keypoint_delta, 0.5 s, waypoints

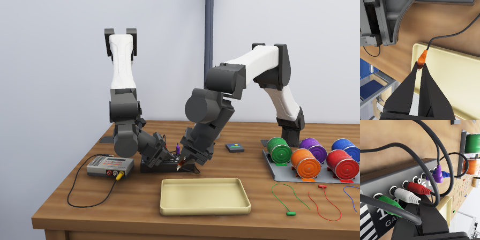R -26 387 864, 77 61 19, 60 -79 14, 0. L 6 342 737, -51 86 7, 86 51 -7, 10. Camera 426, 0 30 95, 100 0 0

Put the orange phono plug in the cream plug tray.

L499554461491499498471477504
